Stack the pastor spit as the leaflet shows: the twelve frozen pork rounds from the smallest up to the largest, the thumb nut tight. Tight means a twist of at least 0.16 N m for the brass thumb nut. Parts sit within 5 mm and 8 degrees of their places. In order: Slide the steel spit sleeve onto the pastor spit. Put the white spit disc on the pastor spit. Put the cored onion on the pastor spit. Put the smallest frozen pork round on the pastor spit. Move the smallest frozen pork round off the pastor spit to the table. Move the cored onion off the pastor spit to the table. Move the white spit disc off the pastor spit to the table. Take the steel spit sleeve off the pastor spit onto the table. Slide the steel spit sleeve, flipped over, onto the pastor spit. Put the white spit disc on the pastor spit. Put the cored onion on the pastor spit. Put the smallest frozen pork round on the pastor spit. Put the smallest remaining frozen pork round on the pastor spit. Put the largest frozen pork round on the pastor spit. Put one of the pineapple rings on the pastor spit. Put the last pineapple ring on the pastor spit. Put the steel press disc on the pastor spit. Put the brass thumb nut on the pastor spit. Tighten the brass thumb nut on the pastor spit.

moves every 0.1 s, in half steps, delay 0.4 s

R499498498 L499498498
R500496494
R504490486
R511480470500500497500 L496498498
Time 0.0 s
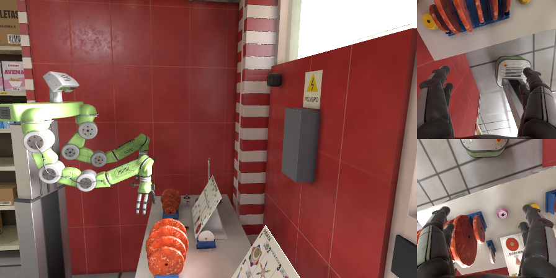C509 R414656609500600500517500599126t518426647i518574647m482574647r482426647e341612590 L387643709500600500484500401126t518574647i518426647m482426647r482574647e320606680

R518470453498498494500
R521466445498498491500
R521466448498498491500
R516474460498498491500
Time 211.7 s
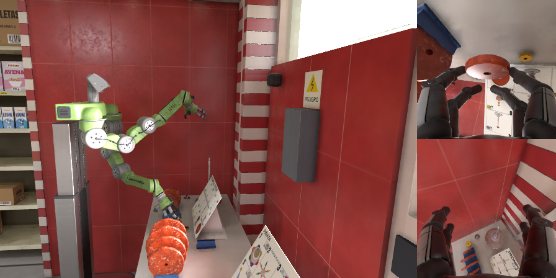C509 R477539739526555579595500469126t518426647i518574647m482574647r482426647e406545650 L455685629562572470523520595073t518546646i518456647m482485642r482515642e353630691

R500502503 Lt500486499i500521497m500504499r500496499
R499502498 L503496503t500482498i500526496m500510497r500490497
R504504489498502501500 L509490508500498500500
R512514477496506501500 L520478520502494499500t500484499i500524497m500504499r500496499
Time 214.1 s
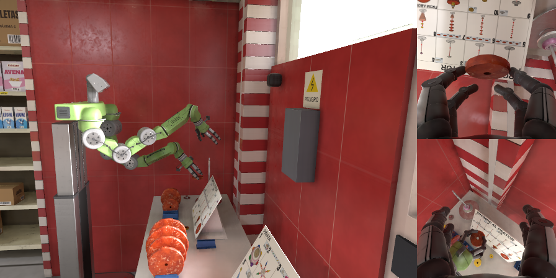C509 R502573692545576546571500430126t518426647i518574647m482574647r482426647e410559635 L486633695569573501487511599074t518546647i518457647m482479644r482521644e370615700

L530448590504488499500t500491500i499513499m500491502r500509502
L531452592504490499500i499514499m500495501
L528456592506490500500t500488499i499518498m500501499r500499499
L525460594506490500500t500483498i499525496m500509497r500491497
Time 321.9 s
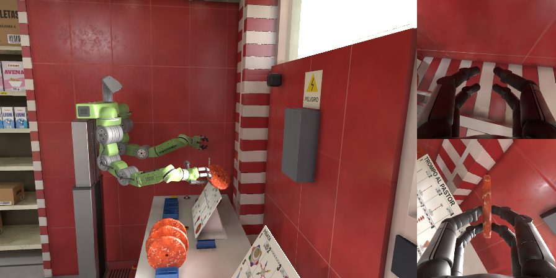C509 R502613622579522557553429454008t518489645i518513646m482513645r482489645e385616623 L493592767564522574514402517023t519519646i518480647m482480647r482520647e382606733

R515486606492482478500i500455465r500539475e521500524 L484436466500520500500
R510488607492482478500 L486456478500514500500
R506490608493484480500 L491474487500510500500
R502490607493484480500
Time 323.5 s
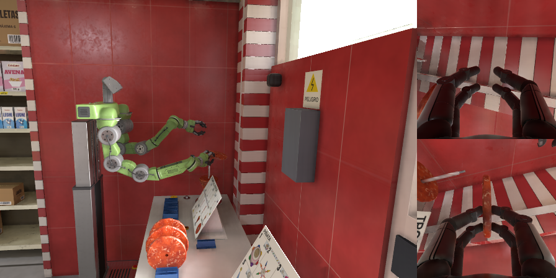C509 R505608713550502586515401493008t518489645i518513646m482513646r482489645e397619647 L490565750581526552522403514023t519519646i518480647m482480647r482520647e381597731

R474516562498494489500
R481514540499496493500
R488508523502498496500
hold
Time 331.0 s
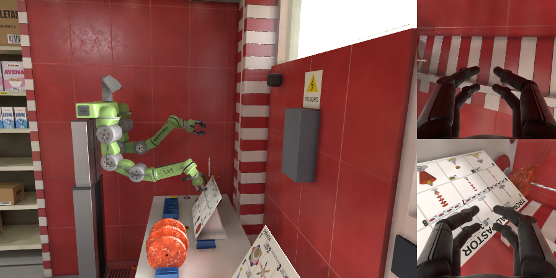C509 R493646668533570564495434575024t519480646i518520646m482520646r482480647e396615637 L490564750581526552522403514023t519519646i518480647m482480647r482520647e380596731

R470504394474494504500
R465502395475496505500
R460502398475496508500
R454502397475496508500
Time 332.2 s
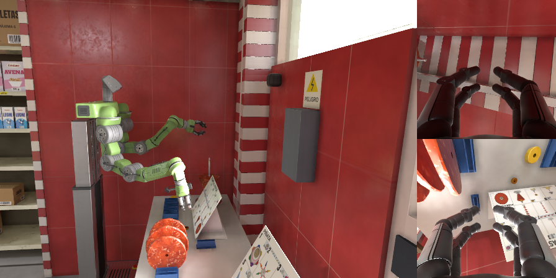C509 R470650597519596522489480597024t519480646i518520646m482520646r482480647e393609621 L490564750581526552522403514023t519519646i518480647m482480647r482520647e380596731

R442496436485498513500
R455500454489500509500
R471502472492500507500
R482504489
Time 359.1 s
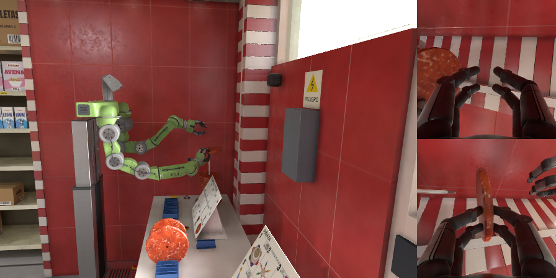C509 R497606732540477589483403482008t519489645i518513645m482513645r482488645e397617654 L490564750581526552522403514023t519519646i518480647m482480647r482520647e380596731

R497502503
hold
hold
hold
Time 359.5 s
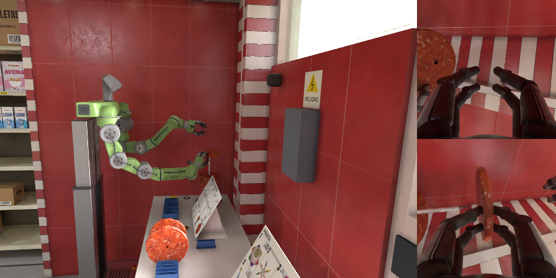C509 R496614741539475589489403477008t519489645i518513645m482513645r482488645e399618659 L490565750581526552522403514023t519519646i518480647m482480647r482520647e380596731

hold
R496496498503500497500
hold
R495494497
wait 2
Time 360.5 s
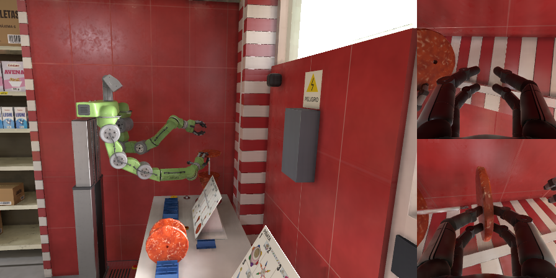C509 R495614741539474588489403477008t519489645i518513645m482513645r482488645e399618659 L490564750581526552522403514023t519519646i518480647m482480647r482520647e380596731

R499510498497500503500
R499510498496500501500
R499510498
R499510498
R496512498
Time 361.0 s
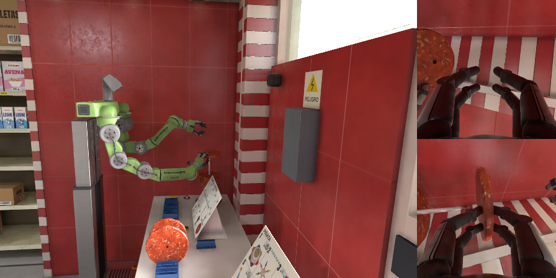C509 R495615741539475589489403478008t519489645i518513645m482513645r482488645e399618659 L490564750581526552522403514023t519519646i518480647m482480647r482520647e380596731

R496512498
R497510500
R497508500
R496508498
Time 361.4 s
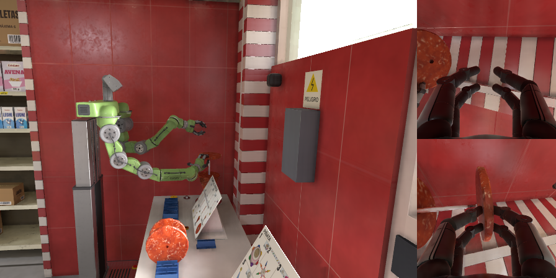C509 R496619741539478589490402480008t519489645i518513645m482513645r482488645e400618659 L490564750581526552522403514023t519519646i518480647m482480647r482520647e380596731

R496504498
hold
hold
hold
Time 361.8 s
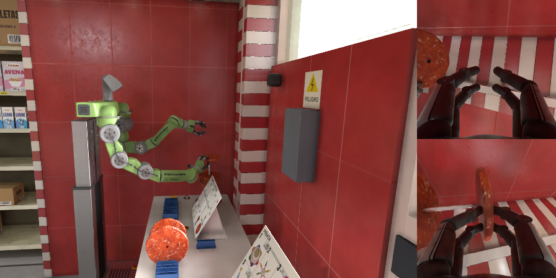C509 R496622741539478589490402481008t519489645i518513645m482513645r482488645e400618659 L490564750581526552522403514023t519519646i518480647m482480647r482520647e380596731

R497500500
R497506500
R497514500
R496522498500500500500t500522488i500465479m500466479r500533480
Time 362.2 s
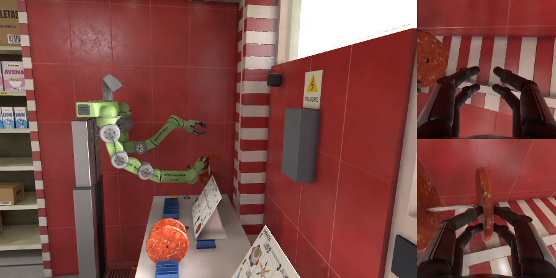C509 R496623741539478589490402480008t519489645i518513645m482513645r482488645e400619659 L490564750581526552522403514023t519519646i518480647m482480647r482520647e380596731

R495528497497500503500t500508497i500487495m500487495r500512495
R495532497493500504500t500499500i500500501m500500501r500500501
R495530497484500506500t500499500i500501500m500500499r500499500
R495528494475500511500t500498500i500500499m500500499r500498500
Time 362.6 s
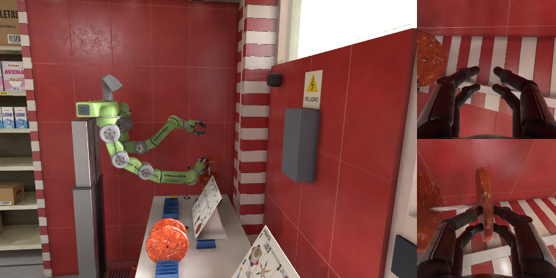C509 R496626741539478589490402481008t519489645i518513645m482513645r482488645e401619659 L490564750581526552522403514023t519519646i518480647m482480647r482520647e380596731

R493528492472500513500t500499500i500501499m500500499r500498500
R493528492469500513500t500500499i500501499m500500499
R496534493468500515500t500500499i500502499m500502499r500499499
R498536494469500513500t500500499
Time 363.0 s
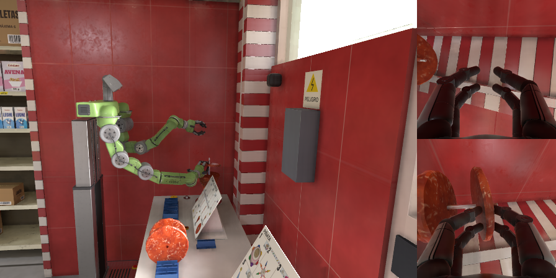C509 R496632741540486591493401488013t518486646i518515647m482516647r482487646e400619659 L490564750581526552522403514023t519519646i518480647m482480647r482520647e380596731

R497534497479500510500m500501500r500499500
R496528498490500503500
R493518492496500501500t500502499
R491506487
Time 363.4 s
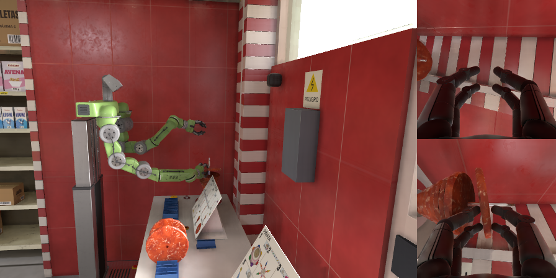C509 R495641739540513591505401512017t518483646i518516645m482517646r482485645e398617657 L490564750581526552522403514023t519519646i518480647m482480647r482520647e380596731

R491504484
R491508487t500503499r500502499
R492510488r500503499
R493510485
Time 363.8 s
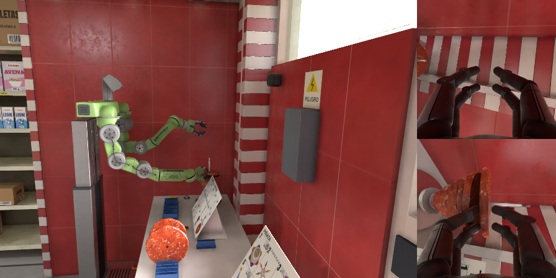C509 R495647739539521590507402520019t518482645i518517645m482517646r482482646e398616657 L490565750581526552522403514023t519519646i518480647m482480647r482520647e380596731

R489502475
R484494466t500501500
R480488464t500498501i500501501m500501500r500499500
R484482472t500496502i500502501m500502501r500497501
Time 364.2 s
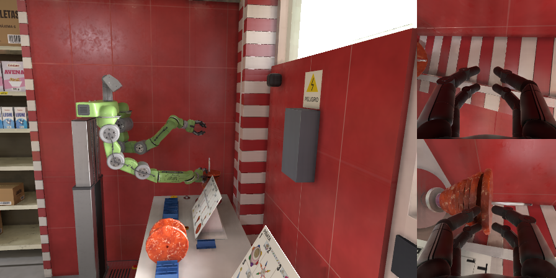C509 R493649735539521590508402520018t518483645i518517645m482517646r482483646e397617656 L490564750581526552522403514023t519519646i518480647m482480647r482520647e380596731

R491488484i500502501r500496501
R496496495t500497501
Rm500501500
Ri500501500
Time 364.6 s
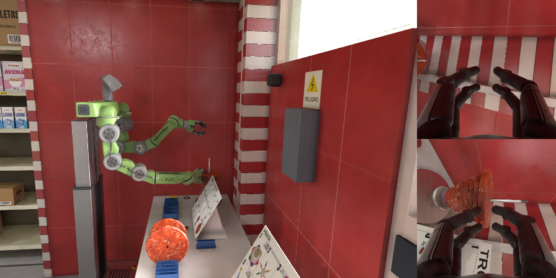C509 R490648729539521589508402520018t518484645i518518646m482518646r482484645e393619653 L490564750581526552522403514023t519519646i518480647m482480647r482520647e380596731

hold
hold
R497492487
R499488472
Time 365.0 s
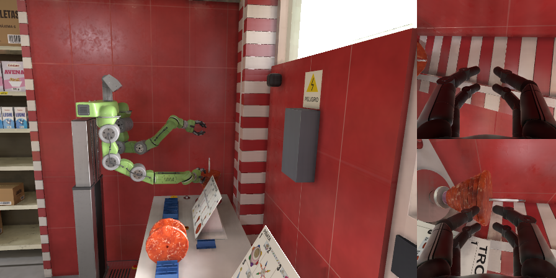C509 R490647727539521590508402520022t518481646i518519646m482519646r482481646e392619652 L490564750581526552522403514023t519519646i518480647m482480647r482520647e380596731

R502488443
R502488419
R500490402
R497488395499498498500
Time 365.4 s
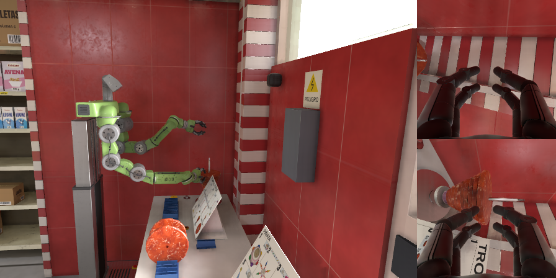C509 R490646726539521590508402520023t518480647i518520646m482520646r482481646e391619651 L490564750581526552522403514023t519519646i518480647m482480647r482520647e380596731

R493492393493498501500
R490490393487498500500
R485494394482496500500
R481494395479494500500
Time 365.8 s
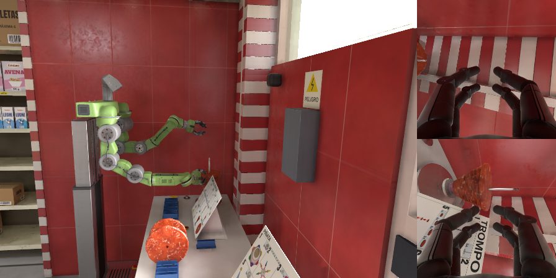C509 R490644708539521589508402520023t518480647i518520646m482520646r482481646e389620646 L490564750581526552522403514023t519519646i518480647m482480647r482520647e380596731

R478494398476494500500
R475494397473494499500e501476473 Le503502500
R472494397470494499500
R468496398469494500500
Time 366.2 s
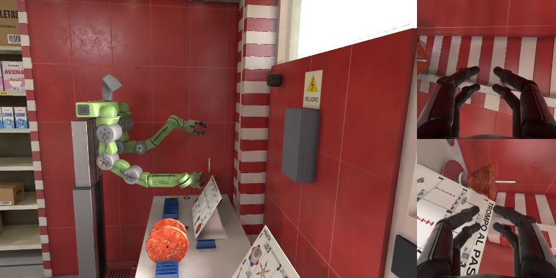C509 R488643685538530588507405530023t518480647i518520646m482520646r482481646e388619639 L490564750581526552522403514023t519519646i518480647m482480647r482520647e380596731

R465496401467494502500
R464494402466492500500
R459496403466492500500
R458498405464492502500
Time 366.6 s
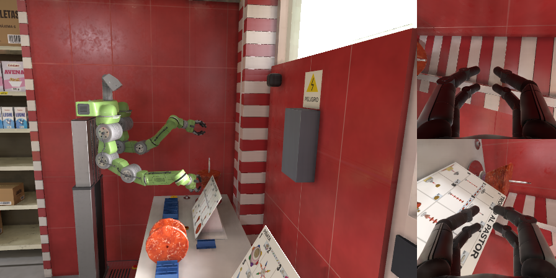C509 R483642663535547581505412548023t518480647i518520646m482520646r482481646e386615633 L490564750581526552522403514023t519519646i518480647m482480647r482520647e380596731

R455498407463492500500
R452498407463492500500
R449498407463494500500
R447500408462494501500
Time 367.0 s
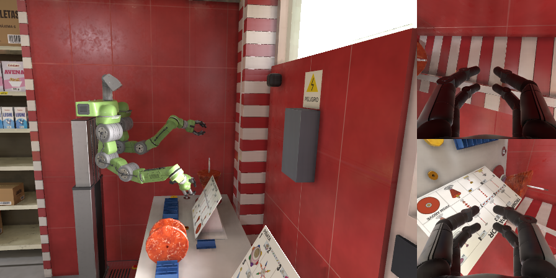C509 R475642641531565569503426568023t518480647i518520646m482520646r482481646e385612629 L490564750581526552522403514023t519519646i518480647m482480647r482520647e380596731

R446500412462492501500
R444500413463492500500
R441502413463492500500
R440504415463492503500
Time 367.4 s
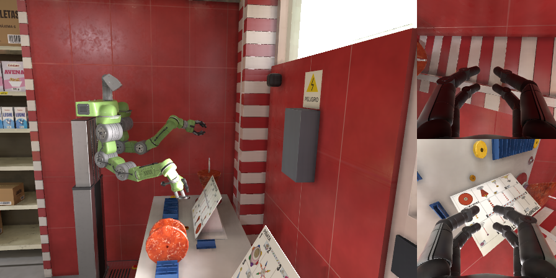C509 R465643620529581551499447584023t518480647i518520646m482520646r482481646e382609626 L490564750581526552522403514023t519519646i518480647m482480647r482520647e380596731

R438506416463494503500
R438508421464494502500
R446508433469494500500
R456508448474496501500
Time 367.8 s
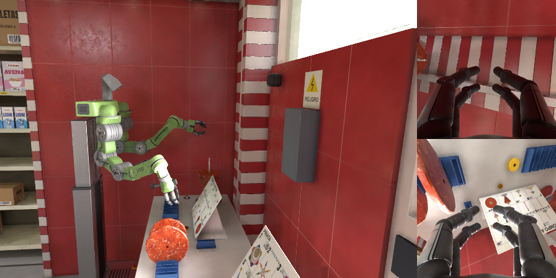C509 R453644601527591530494471595023t518480647i518520646m482520646r482481646e377610626 L490564750581526552522403514023t519519646i518480647m482480647r482520647e380596731

R471510467482496500500
R483510483
R491506492496500501500
hold
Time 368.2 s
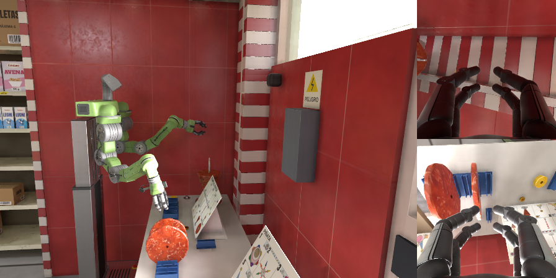C509 R441646584526596509490493599023t518480647i518520646m482520646r482481646e372614626 L490564750581526552522403514023t519519646i518480647m482480647r482520647e380596731

hold
hold
hold
hold
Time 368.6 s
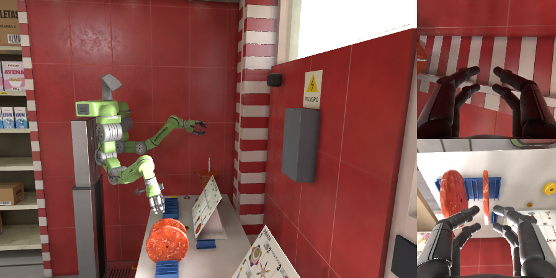C509 R438648580525597503489499599023t518480647i518520646m482520646r482481646e370617627 L490564750581526552522403514023t519519646i518480647m482480647r482520647e380596731

R498498504
R500500506
hold
R498498501
hold
R498500501 Le509508498
R501510502
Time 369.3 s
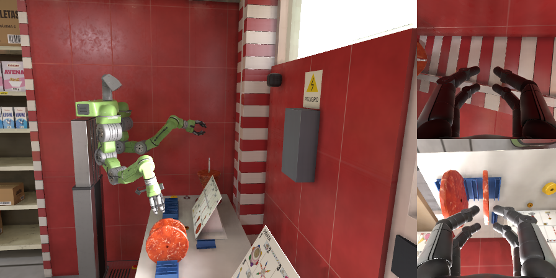C509 R438648581525597503489500599023t518480647i518520646m482520646r482481646e370617627 L490564750581526552522403514023t519519646i518480647m482480647r482520647e380596731

R504524502
R510538499
R514550501500498497500
R513546502
R510536502499500498500
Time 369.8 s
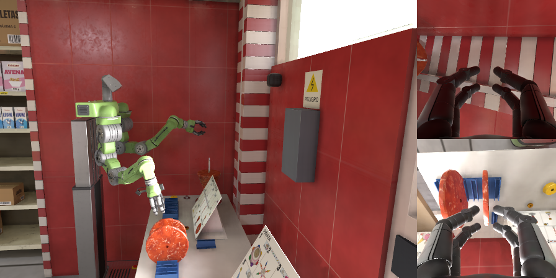C509 R438649581525597503489500599023t519480647i518520646m482520646r482481646e370618627 L490564750581526552522403514023t519519646i518480647m482480647r482520647e381598731

R505528503
R504524502t500502500i500498500m500498500r500502500
R503516503t500504498i500494498m500494498r500506498
R501510502t500501500i500499500m500498500r500501500
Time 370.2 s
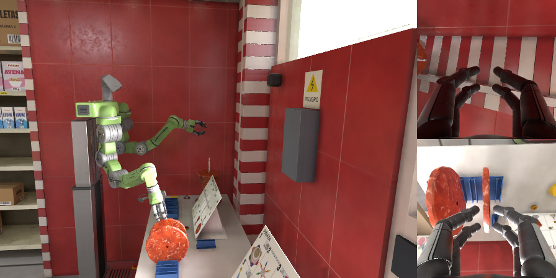C509 R441657580526597504488499599023t519480647i518520646m482520646r482481646e371622627 L490564750581526552522403514023t519519646i518480647m482480647r482520647e381598731

Rt500504499i500494498m500494498r500505498
Rt500509497i500487495m500487495r500512495
Rt500501500i500498500m500498500r500501500
Rt500496501i500505502m500505502r500496502
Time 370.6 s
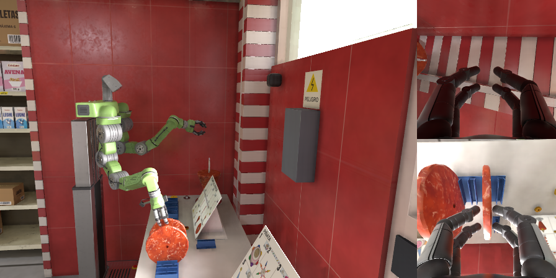C509 R443664581526597503488500599019t518482646i518518646m482518646r482483646e371624628 L490564750581526552522403514023t519519646i518480647m482480647r482520647e381598731

Rt500495502i500506503m500506503r500495503
Rt500497501m500505502
Rt500500501i500501500m500501500r500499500
R498500501t500505500i500493499m500493499r500506499
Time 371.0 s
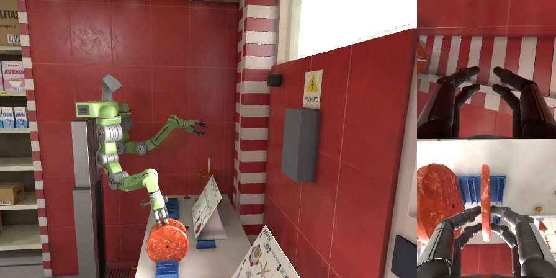C509 R443665581526597503488500599012t518486645i518513645m482513645r482486645e371624628 L490564750581526552522403514023t519519646i518480647m482480647r482520647e381598731

R498502501m500493499
R498502501t500506500r500505500
Rt500501500i500499500m500499500r500501500
Rt500513494i500482492m500481492r500518492
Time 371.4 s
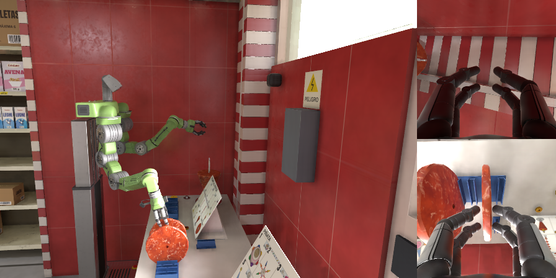C509 R443665580526597503488500599020t519482647i518518647m482518647r482482647e371624628 L490564750581526552522403514023t519519646i518480647m482480647r482520647e381598731

Rt500525486i500465479m500465479r500534480
R498500501t500532479i500456467m500456467r500543468
Ri500457468m500457468r500542469
R496492501t500530481i500457469r500541470
R493480501r500541471
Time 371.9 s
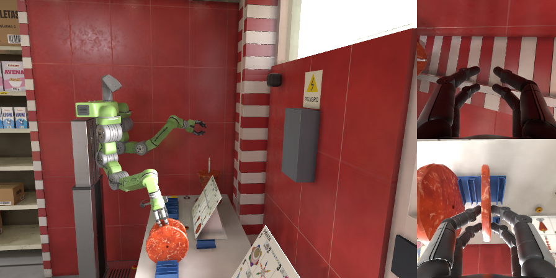C509 R443665581526597503488500599010t519487646i518513646m482513646r482487646e371624628 L490564750581526552522403514023t519519646i518480647m482480647r482520647e381598731

R493458504
R494434508502500496500
R505426525506496492500
R528432548514492485500
R546442569521488482500
